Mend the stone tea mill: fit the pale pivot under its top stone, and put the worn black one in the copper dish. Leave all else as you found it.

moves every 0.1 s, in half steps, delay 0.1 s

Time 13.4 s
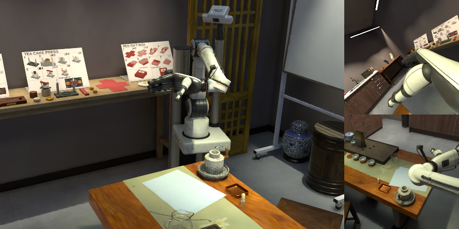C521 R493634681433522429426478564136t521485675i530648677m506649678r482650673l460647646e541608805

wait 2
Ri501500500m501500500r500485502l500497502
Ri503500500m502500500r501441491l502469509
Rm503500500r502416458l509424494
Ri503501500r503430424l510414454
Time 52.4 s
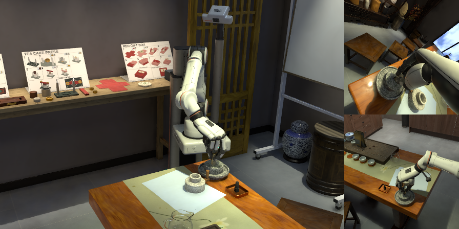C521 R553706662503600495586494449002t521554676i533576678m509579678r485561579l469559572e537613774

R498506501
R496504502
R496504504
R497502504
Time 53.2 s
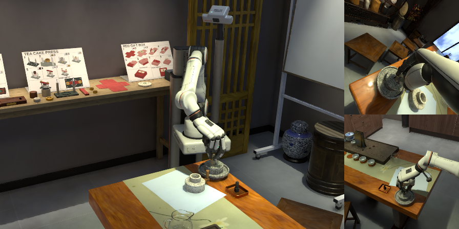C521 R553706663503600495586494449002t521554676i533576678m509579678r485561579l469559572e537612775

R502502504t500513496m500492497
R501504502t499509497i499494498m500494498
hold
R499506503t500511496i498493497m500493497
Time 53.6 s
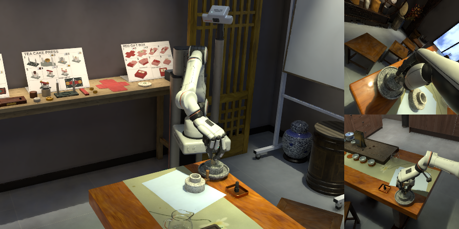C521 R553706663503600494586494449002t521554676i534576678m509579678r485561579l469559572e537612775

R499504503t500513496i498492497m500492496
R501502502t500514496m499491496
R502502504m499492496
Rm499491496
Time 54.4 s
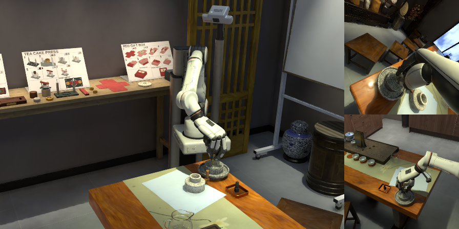C521 R554707663503600495586495449002t521554676i534575678m508579677r485561579l469559572e537612775

R500500500
R498502501
R499506503
R499506503t500510497i499494498
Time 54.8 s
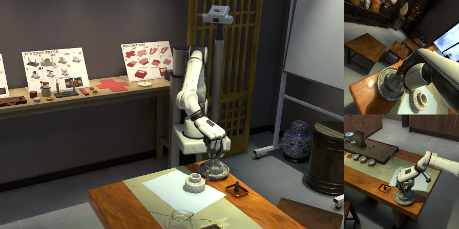C521 R554707663503600495586495449002t521554676i533576678m508579678r485561579l469559572e537612775

R499506503m500493497
R498504501m500494497
R500504500t501510497
R501504502
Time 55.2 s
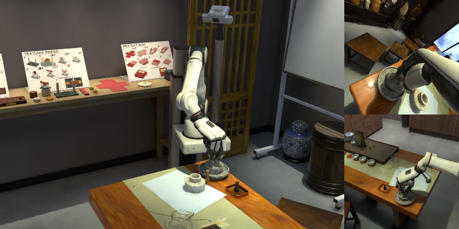C521 R554708663503600495586494449002t521554676i534575678m508579678r485561579l469559572e537613774

R499504503
R499506503
R499508503
R501506502
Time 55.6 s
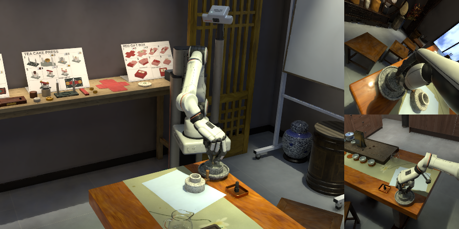C521 R554710663503600495586494449002t521554676i534575678m508579678r485561579l469559572e537613774

R501504502t501511497i498494498m500493497
R499504503498498501500t502513496m500492497
R499504503t502515495i498493497m500491496
R501504502
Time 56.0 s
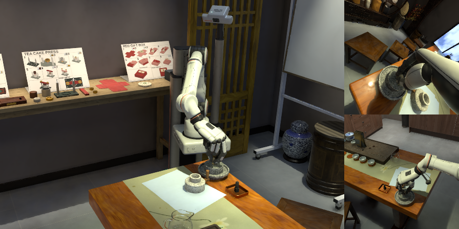C521 R554711663503600494587494450002t521554676i534575678m508579678r485561579l469559572e537613774

R501504502
R499504503499500498500
R498504501
R500504500
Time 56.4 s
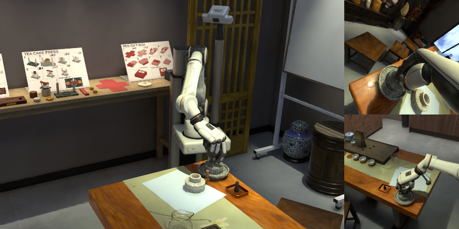C521 R554711663504600493587493450001t521554676i534575678m509579678r485561579l469559572e537613774

R501506502
hold
R499508503
R498510501501498502500
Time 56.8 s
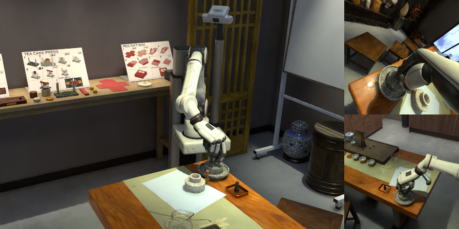C521 R554711663504600493587493450001t521554676i534575678m509579678r485561579l469559572e537613774

hold
R501508502
R501508502500500500500
hold
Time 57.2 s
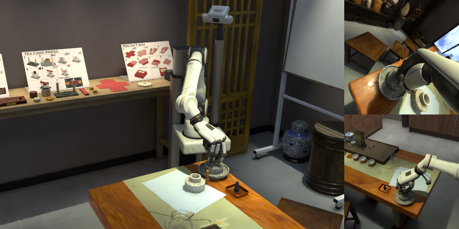C521 R554711663503600493587494451001t521554676i534575677m509579678r485561579l469559572e537613773

hold
R499506503t503515495
hold
hold
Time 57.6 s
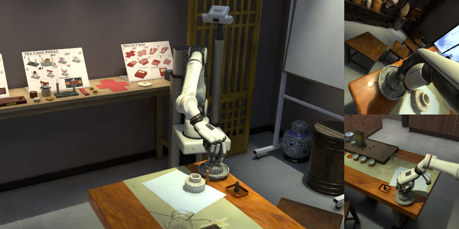C521 R554711663503600493587494451001t521554676i534575678m509579678r485561579l469559572e537613773

hold
R500498500
hold
hold
